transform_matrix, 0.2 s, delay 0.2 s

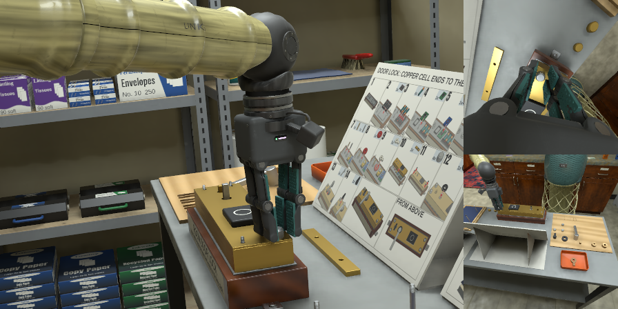R 662 -379 104, 0 0 -100, -96 -28 0, 22. Camera 510 -1206 381, 12 97 -21, 99 -14 -8
matrix: 0.282 -0.959 -0.001 0.662 -0.959 -0.282 0.001 -0.379 -0.001 0.001 -1.000 0.104; gripper: 0.022

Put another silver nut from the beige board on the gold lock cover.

matrix: 0.295 -0.955 0.000 0.662 -0.955 -0.295 0.001 -0.377 -0.001 0.000 -1.000 0.125
